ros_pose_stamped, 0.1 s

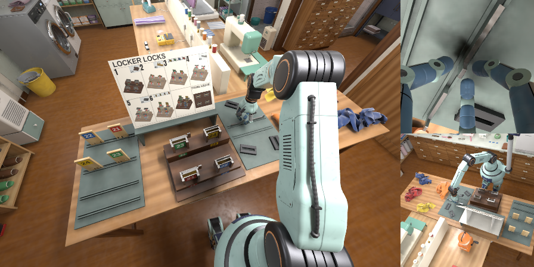R 555 -124 44, -1 0 -100, 98 18 -1, 22, tips 0 -27 147, 13 8 147, -13 8 147. Base. Camera 43 200 715, 55 -8 -83, -14 -99 0
pose: {position: {x: 0.5551, y: -0.1237, z: 0.0442}, orientation: {x: -0.642, y: -0.767, z: 0.001, w: 0.005}}
gripper: {position: 0.0225}
thumb: {thumb_x: 0.0000, thumb_y: -0.0267, thumb_z: 0.1467}
index: {index_x: 0.0133, index_y: 0.0076, index_z: 0.1468}
middle: {middle_x: -0.0134, middle_y: 0.0080, middle_z: 0.1465}
base: {forward: 0.0000, left: 0.0000, turn_left: 0.000}

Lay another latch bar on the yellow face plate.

pose: {position: {x: 0.5548, y: -0.1236, z: 0.0428}, orientation: {x: -0.642, y: -0.766, z: 0.001, w: 0.004}}
gripper: {position: 0.0223}
thumb: {thumb_x: 0.0000, thumb_y: -0.0269, thumb_z: 0.1467}
index: {index_x: 0.0129, index_y: 0.0081, index_z: 0.1469}
middle: {middle_x: -0.0132, middle_y: 0.0084, middle_z: 0.1465}
